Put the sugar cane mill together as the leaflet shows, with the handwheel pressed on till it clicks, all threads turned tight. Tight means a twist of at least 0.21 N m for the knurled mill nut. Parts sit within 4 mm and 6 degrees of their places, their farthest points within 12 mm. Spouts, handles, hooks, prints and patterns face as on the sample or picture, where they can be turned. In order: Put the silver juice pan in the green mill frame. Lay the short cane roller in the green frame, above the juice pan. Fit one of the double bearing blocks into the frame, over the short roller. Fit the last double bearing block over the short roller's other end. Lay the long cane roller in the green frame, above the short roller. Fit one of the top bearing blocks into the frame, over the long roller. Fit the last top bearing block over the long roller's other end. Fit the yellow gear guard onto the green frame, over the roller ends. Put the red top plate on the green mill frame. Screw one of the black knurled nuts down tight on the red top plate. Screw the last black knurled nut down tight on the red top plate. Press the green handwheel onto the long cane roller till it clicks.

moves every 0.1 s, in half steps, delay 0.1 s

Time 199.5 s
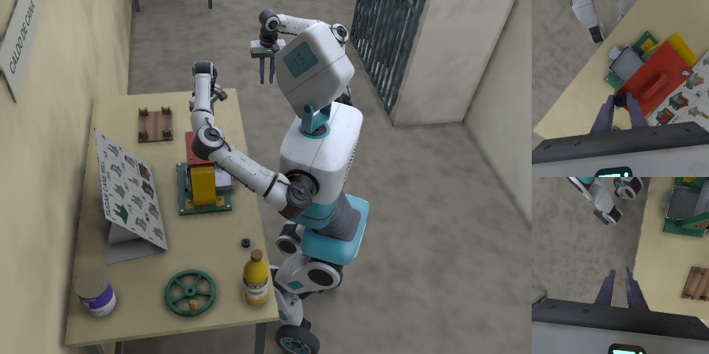C547 R511797647500600500401500485024e576759671 L456812589500600500443500418029e466758516

L500504500500608500500
L500504500500600500500
L500504500500562500500
L500504500500522500500
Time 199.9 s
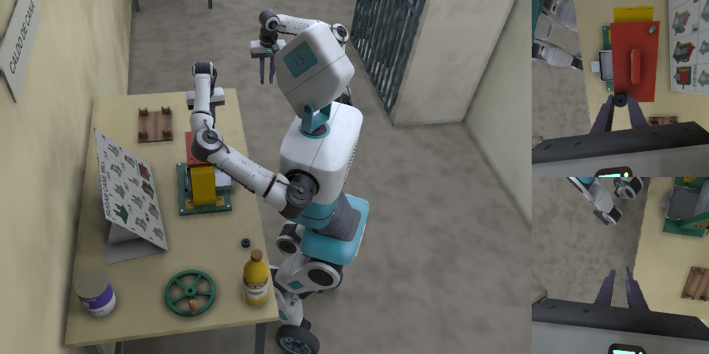C547 R511797647500600500401500485024e576759671 L456812589500600500402500478029e465760516

hold
hold
L500504500500500500510
hold
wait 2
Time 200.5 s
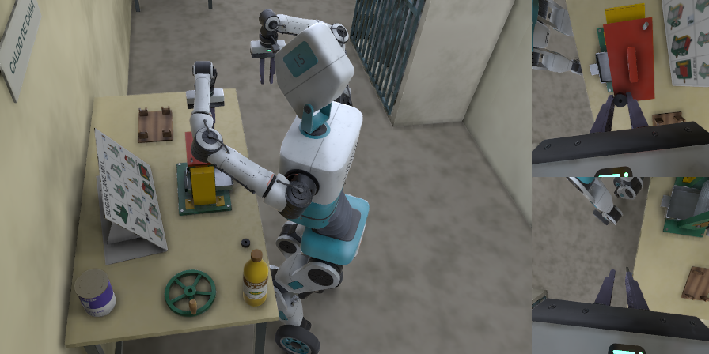C547 R511797647500600500401500485024e576759671 L456812589500600500402500482035e465761516

hold
L500500500
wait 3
L500500500500494500500
L500500500500456500500
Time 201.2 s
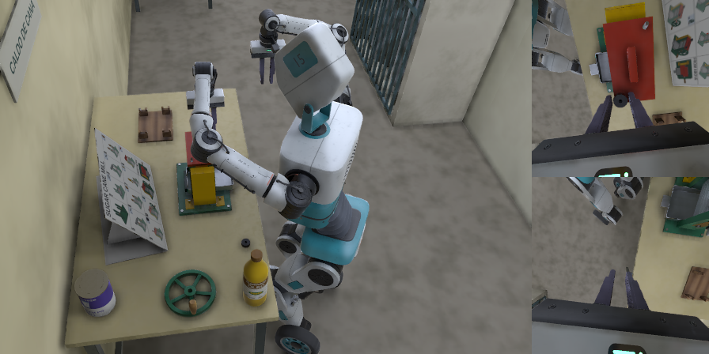C547 R511797647500600500401500485024e576759671 L456813589500600500402500482039e464761516

L500500500500416500500
L500500500500400500500
L500498500500396500500e506482499
L500500500500394500500
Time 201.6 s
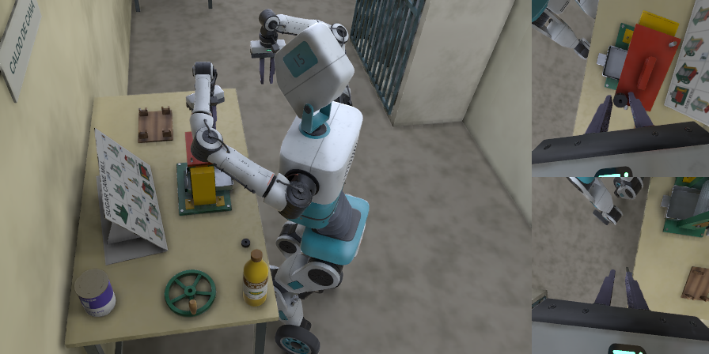C547 R511797647500600500401500485024e576759671 L456813589500600500423500436039e465760516

L500500500500394500500
L500500500500396500500
L500500500500396500500
L501500502500396500500
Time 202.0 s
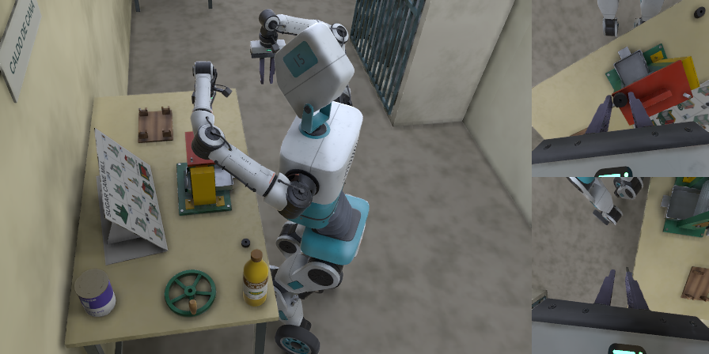C547 R511797647500600500401500485024e576759671 L456813589500600500492500400039e466756515

L500500500500396500500e508482497
L500500500500396500500
L500500500500394500500
L500500500501394502500
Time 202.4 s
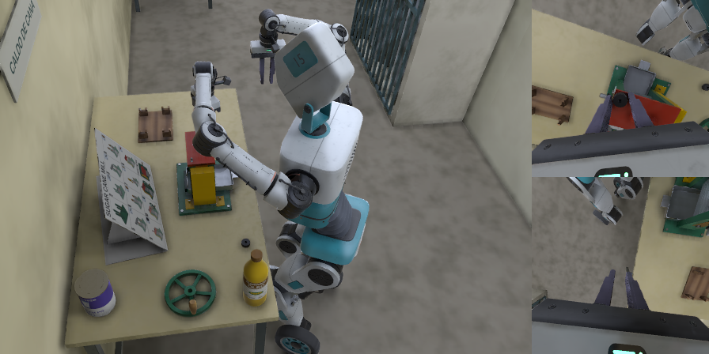C547 R511797647500600500401500485024e576759671 L456813589500600499566500424039e467753515

L500500500501396502500
L500500500500396500500
L500500500502396499500e512480500
L500500500500396500500
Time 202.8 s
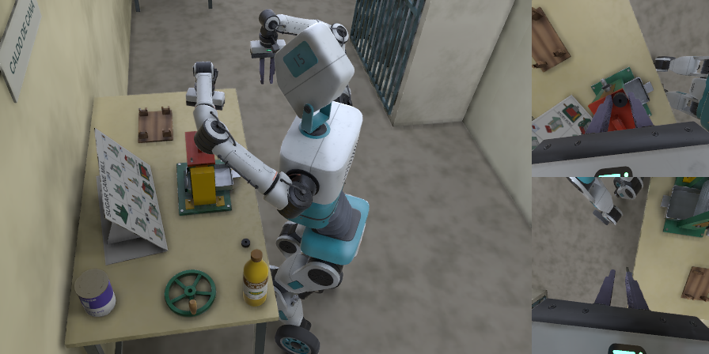C547 R511797647500600500401500485024e576759671 L456813589500600500600500494039e469750515

L500498500500396500500
L500500500500394500500
L500500500500394500500
L500500500500396500500
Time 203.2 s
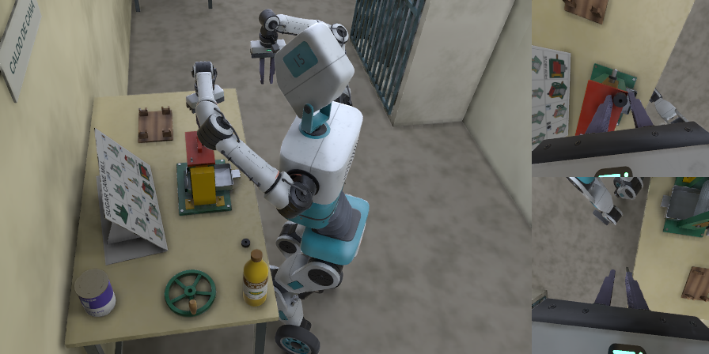C547 R511797647500600500401500485024e576759671 L456813589500600500574500567039e472746516

L500500500500396500500e518478503
L500500500500396500500
L500500500500396500500
L500500500500396500500
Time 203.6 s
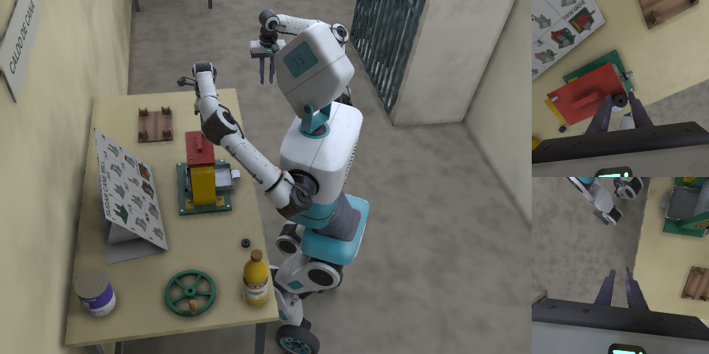C547 R511797647500600500401500485024e576759671 L456813589500600500504500600039e475742516

L500500500500396500500
L501500502500394500500
L500500500500394500500
L500500500500396500500
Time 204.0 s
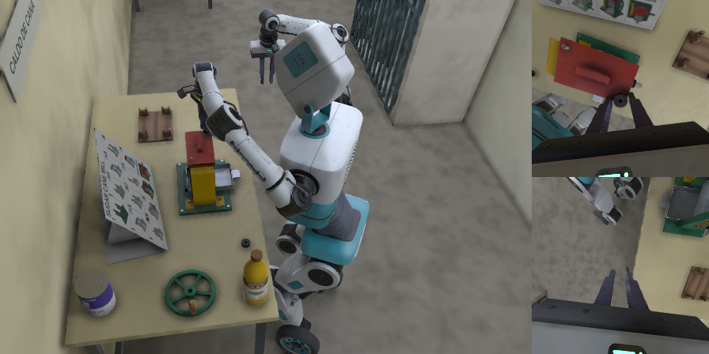C547 R511797647500600500401500485024e576759671 L456813589500600500432500573039e479739517

L500500500500396500500e527480514
L500500500500396500500
L500498500500404500500
L500500500500440500500
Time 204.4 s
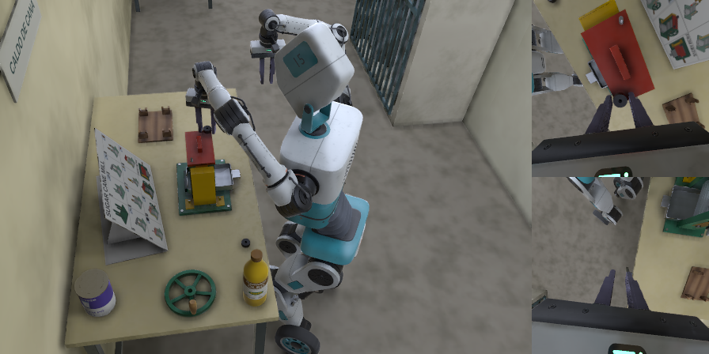C547 R511797647500600500401500485024e576759671 L456813589500600500400500502039e484735520

L500500500499478498500
hold
L500500500500500500496
hold
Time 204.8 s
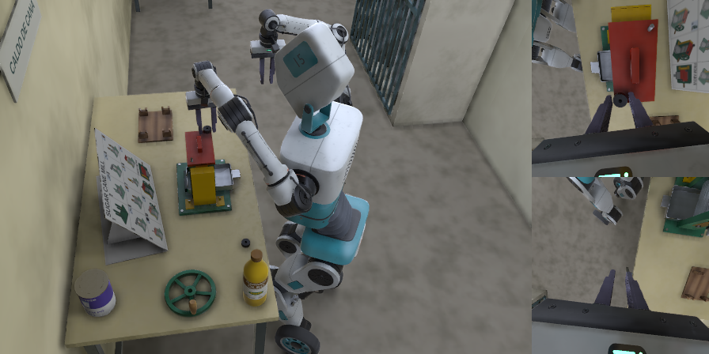C547 R511797647500600500401500485024e576759671 L456813589500600500403500475039e486734521

hold
hold
hold
L500500500500502500496
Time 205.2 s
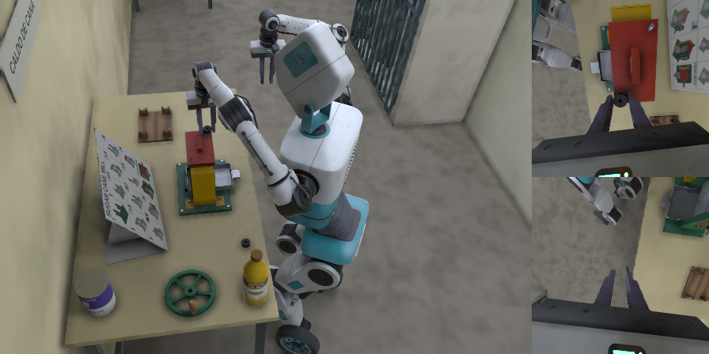C547 R511797647500600500401500485024e576759671 L456813589500600500403500475035e486734521

hold
L500500500500500500496
hold
hold
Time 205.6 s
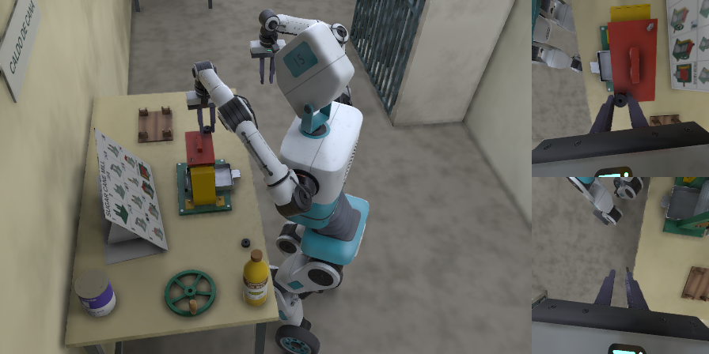C547 R511797647500600500401500485024e576759671 L456813589500600500403500476029e486734521

L500500500500506500496
L500500500500544500500
L500500500500584500500
L500500500500600500500
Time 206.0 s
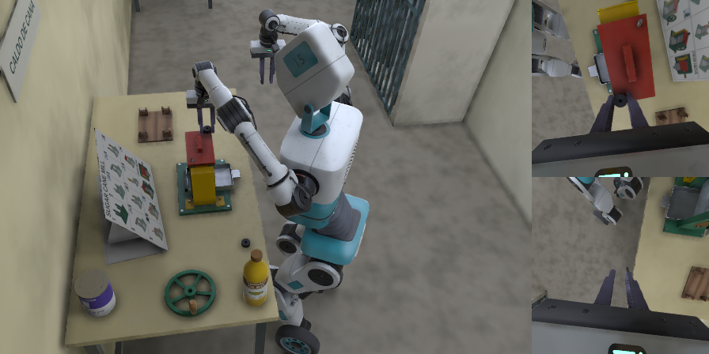C547 R511797647500600500401500485024e576759671 L456813589500600500400500498029e485734520

L500500500500602500500
L500500500500604500500
L500500500500604500500
L500500500500604500500
